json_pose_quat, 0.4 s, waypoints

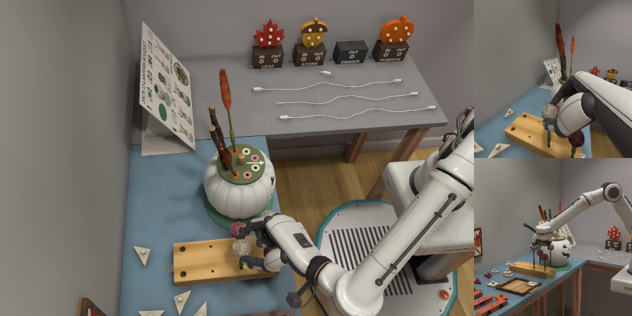R 687 189 198, 61 -21 -77, 9 -94 32, 17, tips 22 38 177, 22 91 178, 9 62 98, -14 57 88, -30 57 79. Base. Camera 763 539 1057, -8 -58 -81, -100 9 3
{"arm": {"position": [0.687, 0.189, 0.198], "rotation": [0.142, 0.935, 0.094, 0.312], "gripper": 0.017, "thumb": [0.022, 0.038, 0.177], "index": [0.022, 0.091, 0.178], "middle": [0.009, 0.062, 0.098], "ring": [-0.014, 0.057, 0.088], "little": [-0.030, 0.057, 0.079]}, "base": [0.000, 0.000, 0.000]}

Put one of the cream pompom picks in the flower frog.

{"arm": {"position": [0.687, 0.188, 0.240], "gripper": 0.002, "thumb": [0.022, 0.052, 0.174], "index": [0.024, 0.078, 0.175], "middle": [0.009, 0.062, 0.092], "ring": [-0.014, 0.058, 0.082], "little": [-0.030, 0.058, 0.074]}}
